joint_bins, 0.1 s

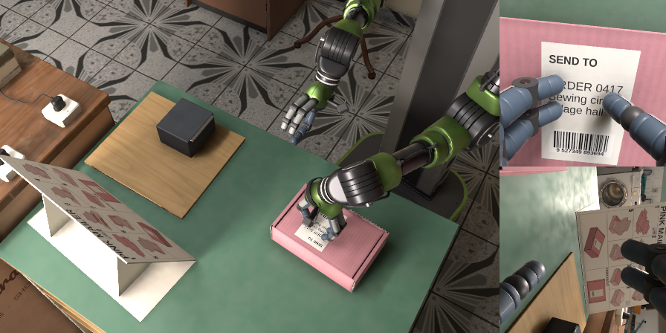R joints -22 -23 132 -8 -83 16, 469 -125 969, 92 7 -37, 37 3 93, 60, tips 0 -39 145, 12 38 147, -12 38 146. L joints -12 17 89 34 -88 110, 588 61 888, 10 5 -99, 10 -99 -4, 30, tips 0 24 145, 12 -23 147, -12 -23 147. Torso joints 658. Base. Camera 1076 354 1989, -38 -40 -83, -68 73 -4

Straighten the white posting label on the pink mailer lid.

128 128 128 128 128 128 122 128 128 128 128 128 128 128 128 128 128 128 130 128 126 130 61 128 128 128 128 128 128 128 128 128 128 128 128 128
